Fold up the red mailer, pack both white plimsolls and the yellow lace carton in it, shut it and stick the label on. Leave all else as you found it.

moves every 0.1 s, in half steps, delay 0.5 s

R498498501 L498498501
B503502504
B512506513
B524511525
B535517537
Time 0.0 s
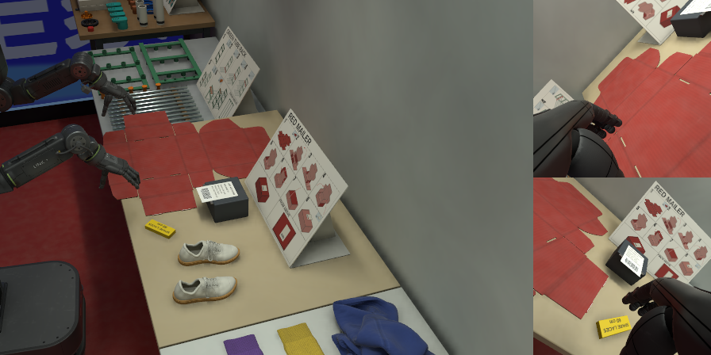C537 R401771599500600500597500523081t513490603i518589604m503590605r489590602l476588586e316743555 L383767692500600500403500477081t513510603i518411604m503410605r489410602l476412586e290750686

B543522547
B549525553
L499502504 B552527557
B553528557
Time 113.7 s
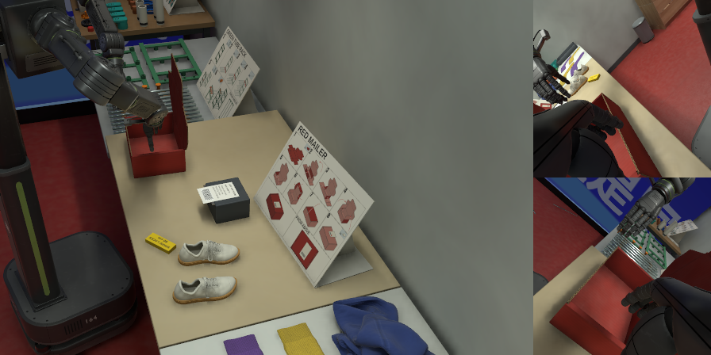C537 R416768652500600500475500597080t513493604i517586605m503586605r490586602l477585587e403676577 L375770716500600500476500597081t513507604i518414605m503414605r489414602l476415587e334695795

B500487497
B500481495
B499474492
B499468490
B499463489
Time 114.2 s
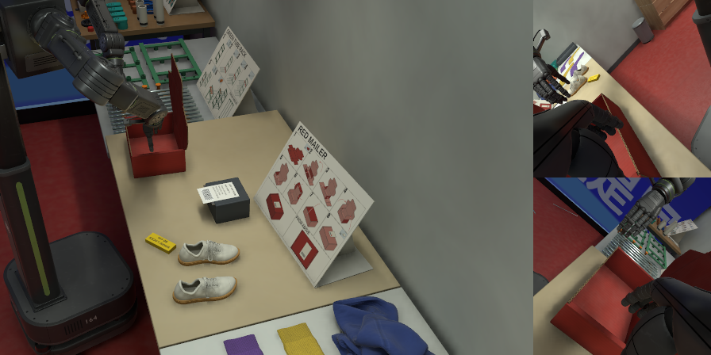C537 R416767651500600500476500597080t513493604i517586605m503586605r490586602l477585587e403676577 L375770716500600500476500597081t513507604i518414605m503414605r489414602l476415587e335695795

B500459488
B499454486
B499449485
B499445484
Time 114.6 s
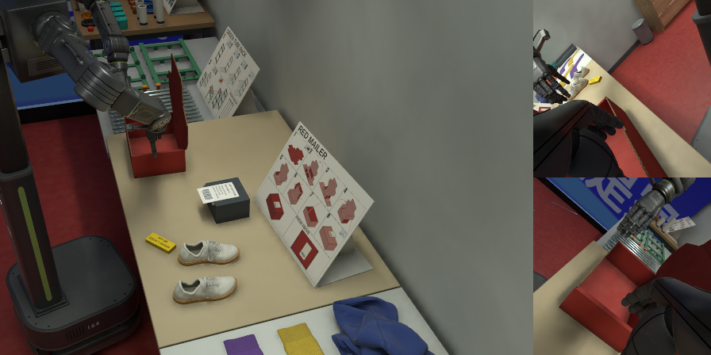C537 R421767642500600500477500597080t513493604i517586605m503586605r490586602l477585587e406676569 L381770707500600500478500598081t513507604i518414605m503414605r489414602l476415587e341695788

B499443483
B498441482
B498438481
B498437481
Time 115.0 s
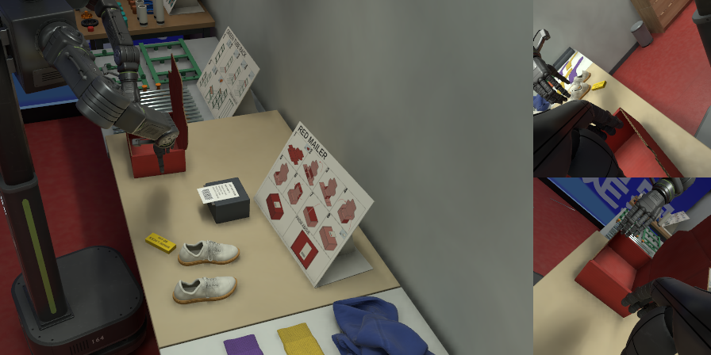C537 R430768622500600500481500598080t513493604i517586605m503586605r490586602l477585587e412676551 L393770689500600500482500598081t513507604i518414605m503414605r489414602l476415587e355695772

B499437481
B499437481
B498438482
B498439482
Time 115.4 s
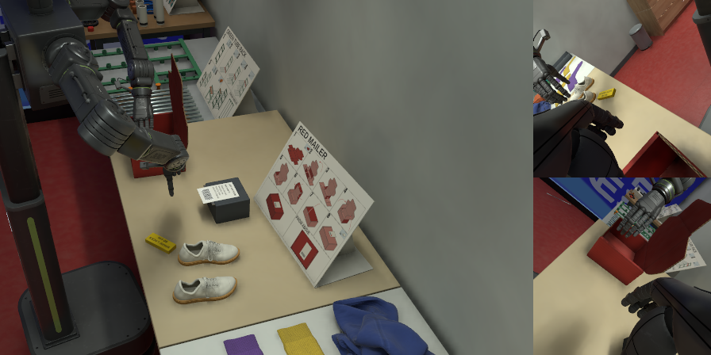C537 R442768590500600500487500599080t513493604i517586605m503586605r490586602l477585587e420676518 L409770659500600500488500599081t513507604i518414605m503414605r489414602l476415587e378695742

L494498502 B499441482
B499444483
B499448485
R497498503 B499452486
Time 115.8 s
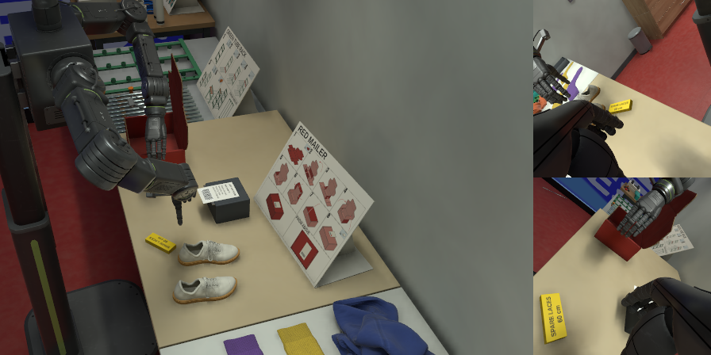C537 R452768560500600500493500600080t513493604i517586605m503586605r490586602l477585587e426676489 L424770631500600500493500600081t513507604i518414605m503414605r489414602l476415587e397695715

B499456487
B499461488
B499466490
B499472492
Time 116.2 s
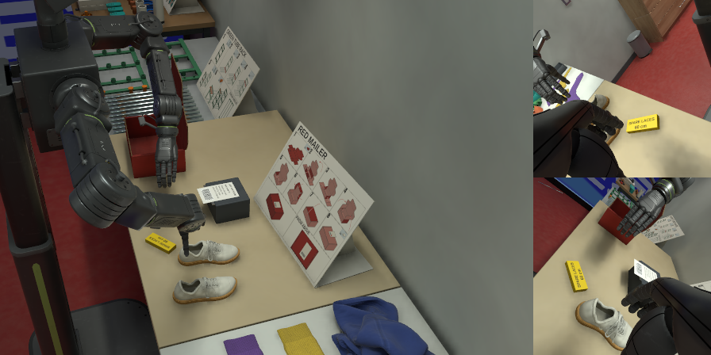C537 R459768532500600501498499600080t513493604i517586605m503586605r490586602l477585587e430676463 L434770604500600500499500600081t513507604i518414605m503414605r489414602l476415587e412695691

B500478493
B500484495
B500490497
hold
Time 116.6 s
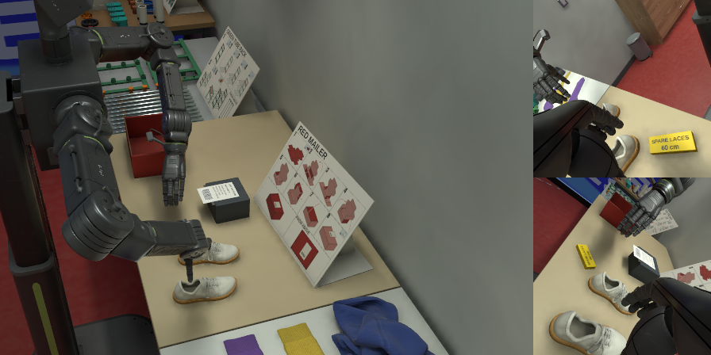C537 R463768514500600501501499600080t513493604i517586605m503586605r490586602l477585587e431676448 L441770587500600500502500600081t513507604i518414605m503414605r489414602l476415587e420695676

hold
hold
R504500505501502497500
R530504516506508494500
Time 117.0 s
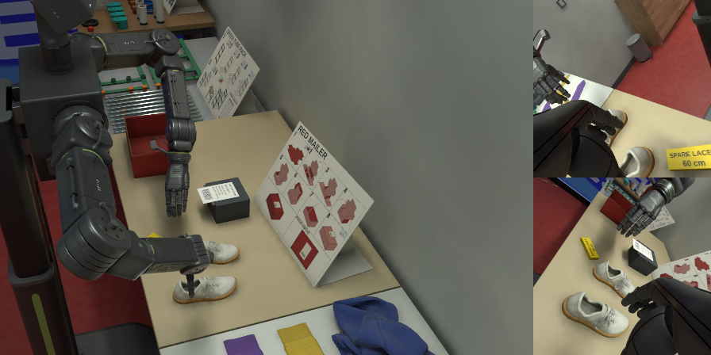C537 R465768504500600501503499600080t513493604i517586605m503586605r490586602l477585587e432676437 L444770578500600500504500600081t513507604i518414605m503414605r489414602l476415587e426695666

R575510539517520486500
R629512568529536478500
R678512592537554471500
R716510606544572465500
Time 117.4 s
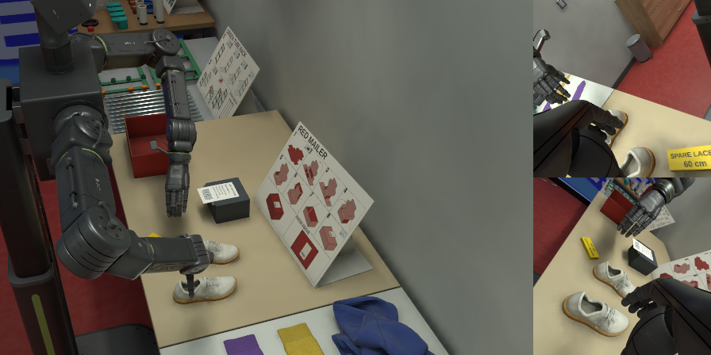C537 R465768504500600500504500600080t513493604i517586605m503586605r490586602l477585587e432676436 L444770578500600500504500600081t513507604i518414605m503414605r489414602l476415587e427695664

R736508602547588464500e587612577
R730510584545600469500e578622593
R702522556539606477500e562620602
R660536529530604488500e546610605
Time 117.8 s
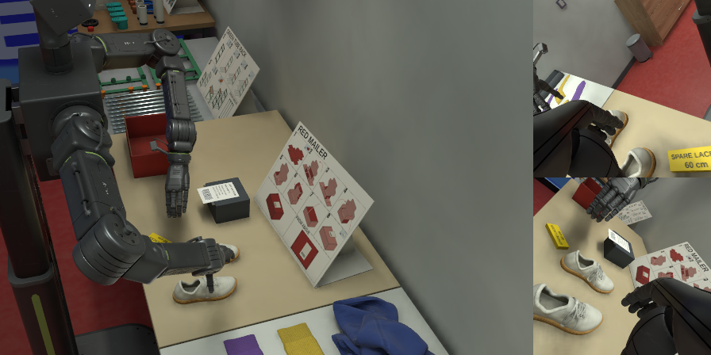C537 R486770515513598514522483596080t513493604i517586605m503586605r490586602l477585587e442684440 L444770577500600500504500600081t513507604i518414605m503414605r489414602l476415587e427695664

R612546509522594497500e531594597
R566548498514578504500e517574581
R532536496508554504500
R511520496503528503500
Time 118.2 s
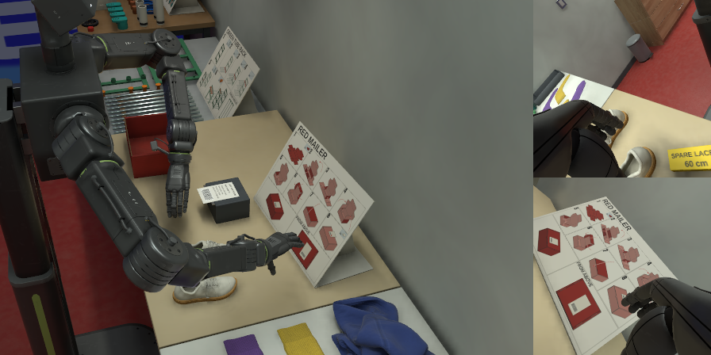C537 R524771530538589525558456568080t513493604i517586605m503586605r490586602l477585587e454699451 L444770577500600500504500600081t513507604i518414605m503414605r489414602l476415587e427695664

hold
hold
hold
hold
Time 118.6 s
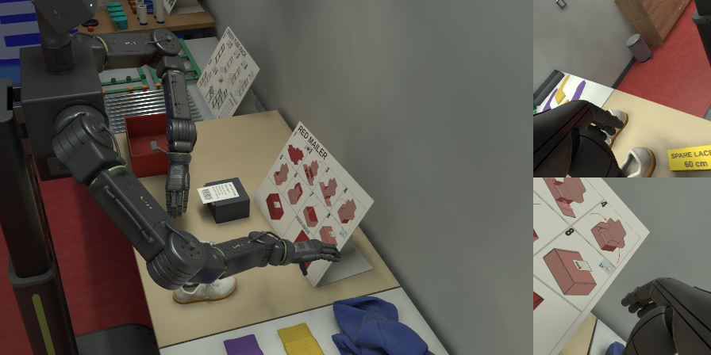C537 R544779531549586512583450523080t513493604i517586605m503586605r490586602l477585587e461716468 L444770577500600500504500600081t513507604i518414605m503414605r489414602l476415587e427695664

hold
R499496498
hold
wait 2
R513536515500502500500
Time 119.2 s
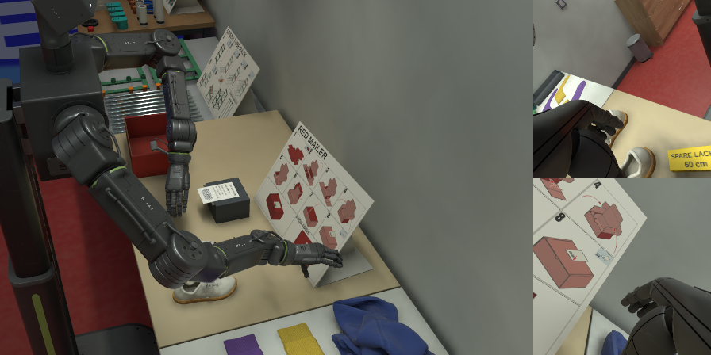C537 R545781531549587509585450516080t513493604i517586605m503586605r490586602l477585587e461719471 L444770577500600500504500600081t513507604i518414605m503414605r489414602l476415587e427695664

R526572529
R522582543
R507564550
R488534550499504498500
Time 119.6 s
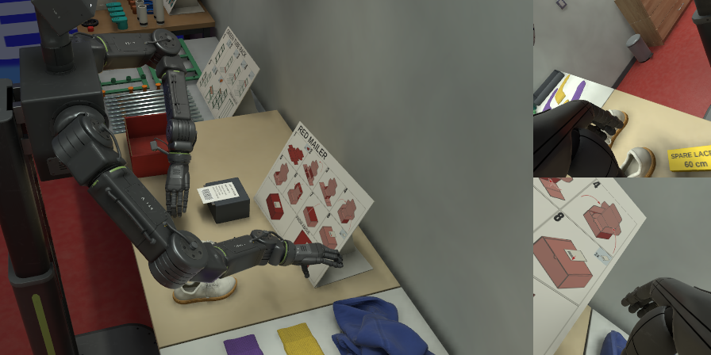C537 R545781530549587509585450516080t513493604i517586605m503586605r490586602l477585587e461719471 L444770577500600500504500600081t513507604i518414605m503414605r489414602l476415587e427695664

R473512546499506498500e500516534
R463502543499506498500e498510521
R461498542500506500500i501499500
R461498544500506500500
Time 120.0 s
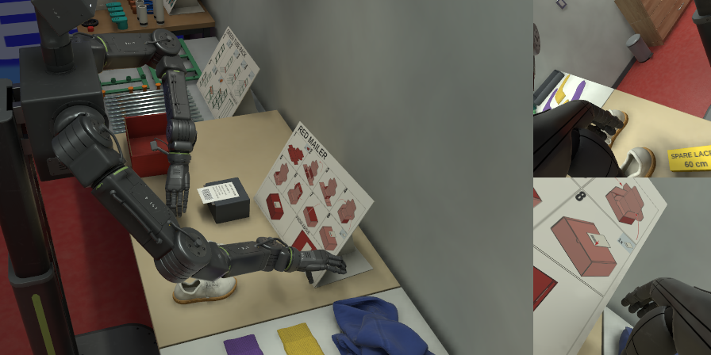C537 R550793537549587509586450515080t513493604i517586605m503586605r490586602l477585587e462727484 L444770578500600500504500600081t513507604i518414605m503414605r489414602l476415587e427695664

R463498543500506500500
R463500541498506501500
R461500544500506500500
R463498541500506500500
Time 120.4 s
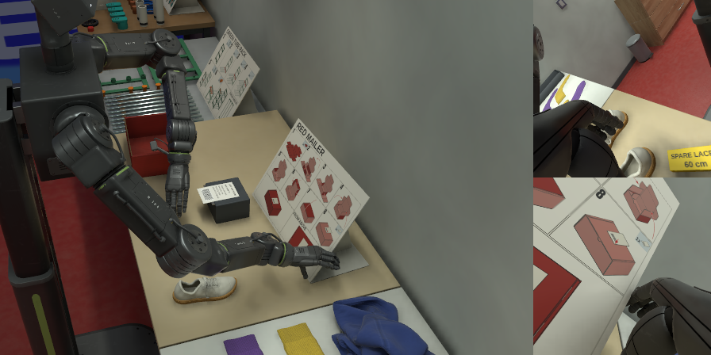C537 R544795544550586507586450512080t513493604i517586605m503586605r490586602l477585587e461730489 L444770577500600500504500600081t513507604i518414605m503414605r489414602l476415587e427695664

R464496539500506500500i501500501
R476492512
R488488489
R498488480
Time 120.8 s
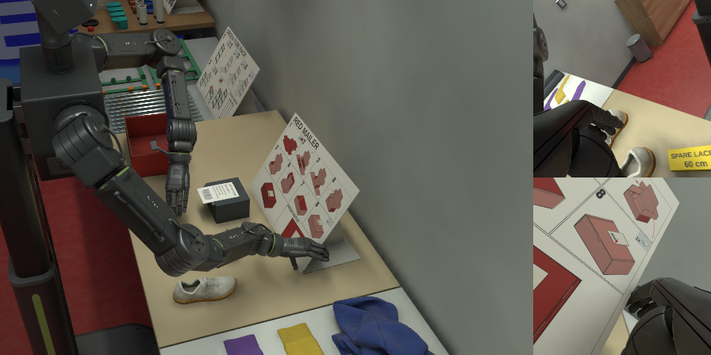C537 R539795551550587505586450509080t513493604i517585605m503586605r490586602l477585587e460732491 L444770578500600500504500600081t513507604i518414605m503414605r489414602l476415587e427695664

hold
Ri499500500
hold
hold
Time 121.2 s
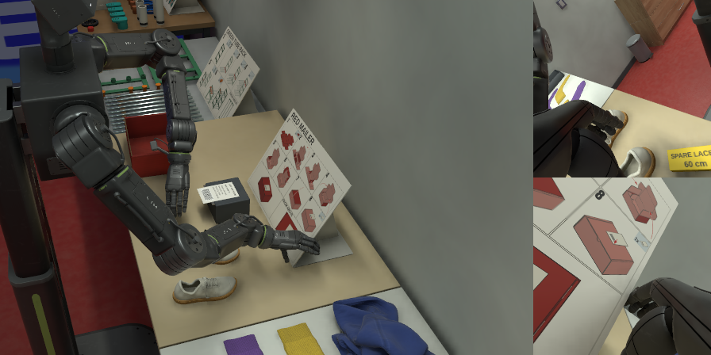C537 R534794556550587504586450506080t513493604i518586605m503586605r490586602l477585587e458734493 L444770578500600500504500600081t513507604i518414605m503414605r489414602l476415587e427695664

R478460490e505484469 L512508492497496499500
R457428476e502472434 L529518485496492499500
R434424443499488503500e491456392 L540526479494488500500
R420448414495476506500e475442369 L541528477494486500500
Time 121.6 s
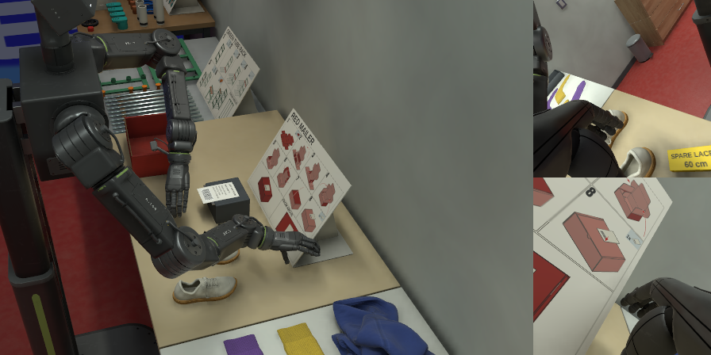C537 R534794554550587504586450506080t513493604i518586605m503586605r490586602l477585587e458734491 L444770577500600500504500600081t513507604i518414605m503414605r489414602l476415587e427695664

R412464394496468508500e464424358 L541526477491486499500
R407470387495464510500 L541526478493488498500
R407472387495464510500 L541526478492488496500
R408472389495464510500 L542526480493488498500
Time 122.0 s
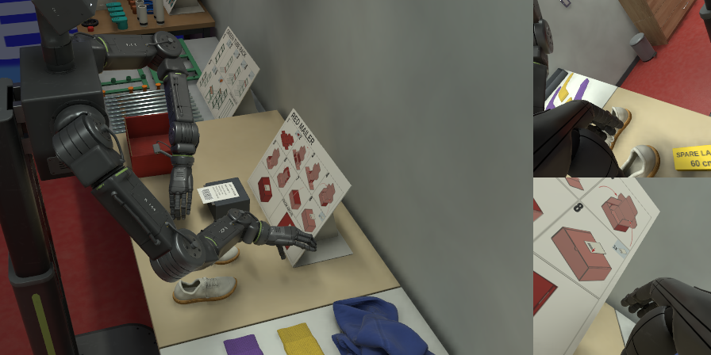C537 R529786552550587504586450506080t513493604i517586605m503586605r490586602l477585587e459731486 L447772576500600498501502600081t513507604i518414605m503414605r489414602l476415587e428696663

R408472389497464509500 L542526480491488499500
R408472389497464509500 L542526480491486499500
R408472389495464510500 L540526481493486498500
R408472389495464510500 L538526482493488498500
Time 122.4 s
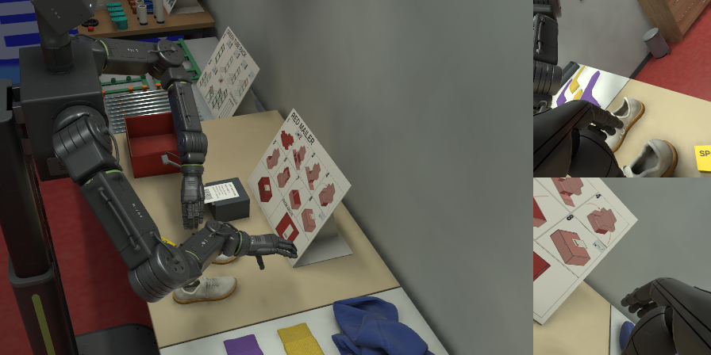C537 R514779533544589510586454524080t513493604i517586605m503586605r490586602l477585587e453719462 L455777572500600494493506600081t513507604i518414605m503414605r489414602l476415587e430701659

R408472389495464510500 L525518488495492497500
R411474392495464510500
R426478412495470510500
R444484436497478509500
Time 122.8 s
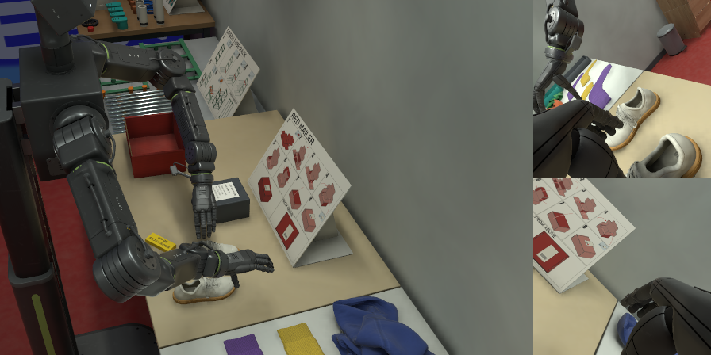C537 R496773511536592518579460546080t513493604i517586605m503586605r490586602l477585587e440692441 L464783567501599488484512598081t513507604i518414605m503414605r489414602l476415587e431708653

R457488451498484507500
R463490457499486504500
R463490457497488503500e509464510
R471490469499490503500e521472514
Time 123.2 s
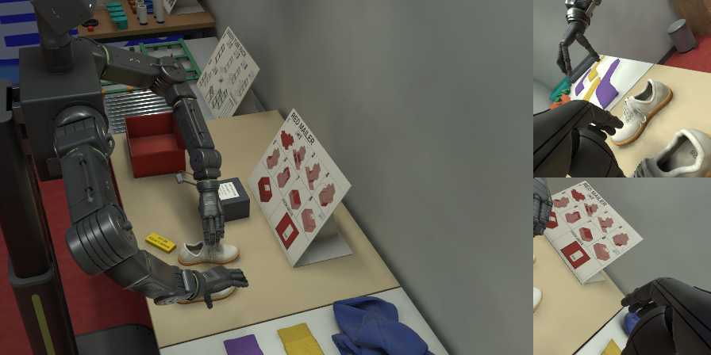C537 R480769492527594522570465563080t513493604i517586605m503586605r490586602l477585587e435671437 L468785565503599486481514597081t513507604i518414605m503414605r489414602l476415587e432710651

R483494485e520482510
hold
hold
hold
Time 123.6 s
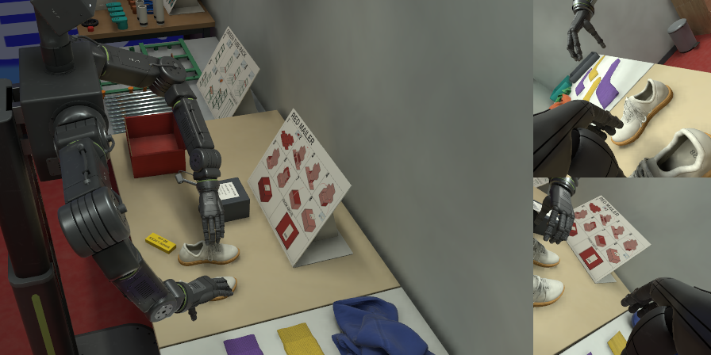C537 R474767485523595523565468569080t513493604i517586605m503586605r490586602l477585587e434665438 L468785565503599486480514597081t513507604i518414605m503414605r489414602l476415587e432710651

hold
hold
L498498501
L500496500
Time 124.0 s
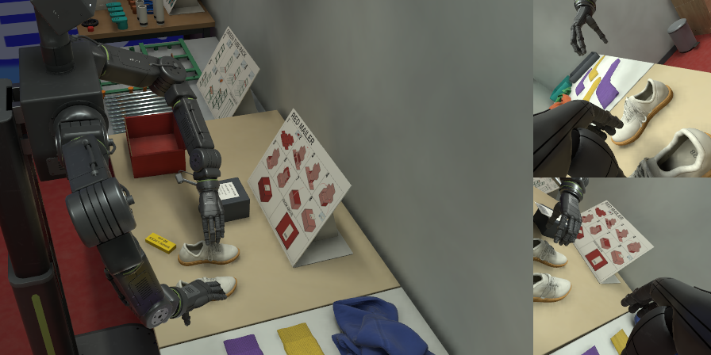C537 R471766482521595523563469571080t513493604i517586605m503586605r490586602l477585587e437661439 L468785565503599486480514597081t513507604i518414605m503414605r489414602l476415587e432710651

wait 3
L498516501t500496500i500502500m500504500r500504500l500502501
L499534503t500495500i500503500m500505500r500506500l500504502
L501544502500502500500t500495500i500503500m500505500
L501546502t500495500i500504500m500505500r500506500
L498546501t500495500i500504500m500505500r500506500l500503501
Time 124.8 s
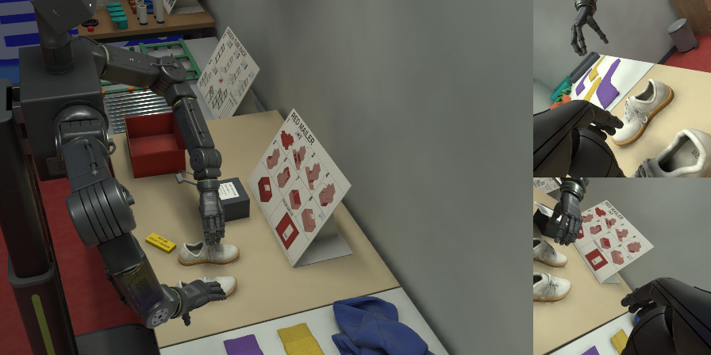C537 R471767482521595523563469571080t513493604i517586605m503586605r490586602l477585587e437661439 L468785565503599486481514597081t513507604i518414605m503414605r489414602l476415587e432710651

L498548501t500495500i500504500m500505500r500506500l501503501
L497548503t500495500i500504500m500505500r500506500
L497544503t500495500i500504500m500505500r500505500l500505502e490530480
L498530501t500495500i500504500m500505500r500505500l500509502e495518485
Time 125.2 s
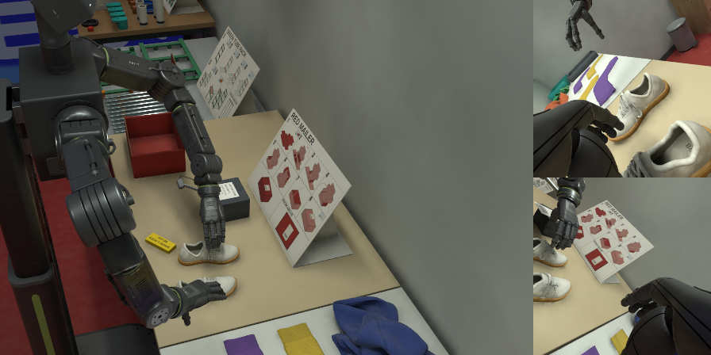C537 R471766482521595523563469571080t513493604i517586605m503586605r490586602l477585587e437661439 L469791565503599486481514597071t513502604i518418606m503419605r489420602l476419589e431713649

Lt500495500i500504500m500505500r500505500l500508501
Lt500496500i500504500m500505500r500505500
Lt500501500i500504500m500505500r500500501l500503500
Li500504500m500505500r500499500l500504500
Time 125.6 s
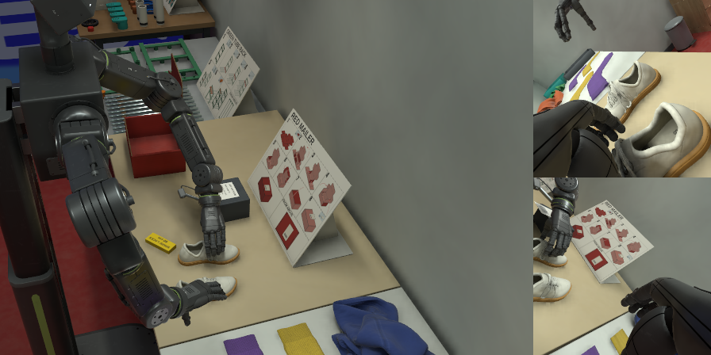C537 R471767482521595523563469571080t513493604i517586605m503586605r490586602l477585587e437661439 L469801565502599486481514597058t513495604i518424606m503426605r489428602l477422591e428722645

Li500504500m500499500r500499500l500505500
Li500504500
Li500505500l500504500
Li500505500l500505500
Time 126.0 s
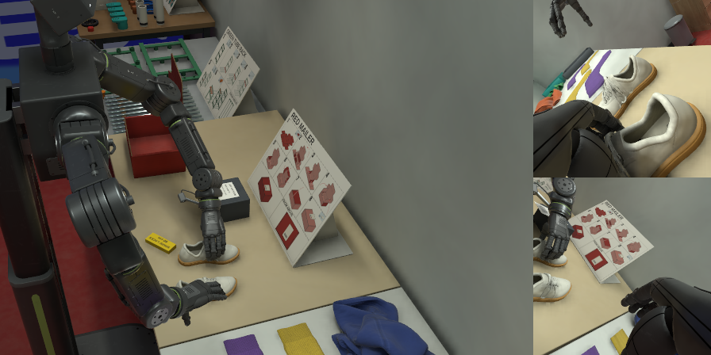C537 R471766482521595523563469571080t513493604i517586605m503586605r490586602l477585587e437661439 L469803565503599486481514597050t513493604i518429606m503431605r489431602l477431592e428722644

Li500505500
Li500503500l500505500
Lt500488500i500506499m500503500r500501500l500498500
Lt501476497i500511498m500506499r500503500
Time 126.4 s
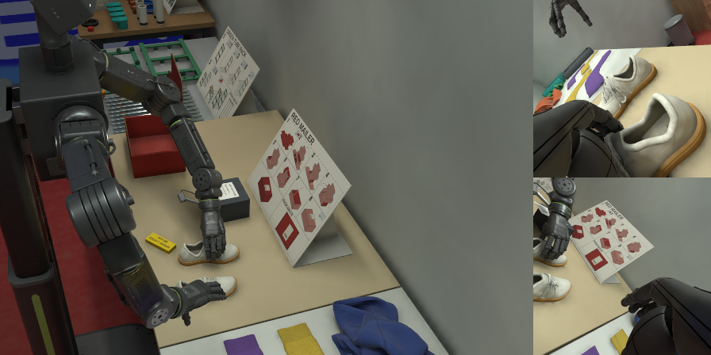C537 R471767482521595523563469571080t513493604i517586605m503586605r490586602l477585587e437661439 L469803565503599486481514597050t513494604i518433606m503431605r489430602l477436592e428722644

Lt502467493i499515496m500508498r500504500
Li499516495m500508498r500504500
Lt502469493i499520495m500511498r500505499l500502500
L498494501l500503500
L498470501r501505499
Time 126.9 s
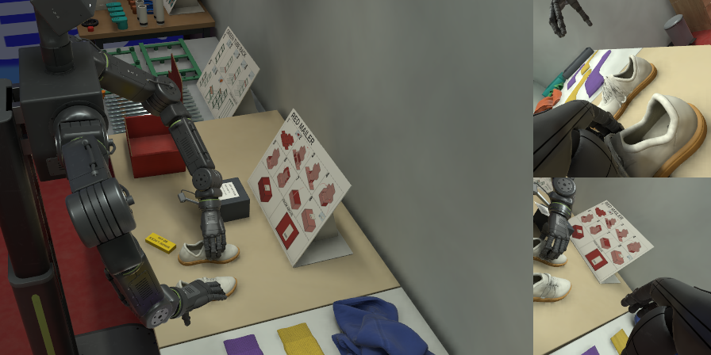C537 R471766482521595523563469571080t513493604i517586605m503586605r490586602l477585587e437661439 L469803565503599486481514597046t513493605i518437606m503432605r489430602l477440592e428722644

L497438503t501470492
L486404509500486500500e514432552
L470382518500472500500e484442574
L442384535498462501500e433478593
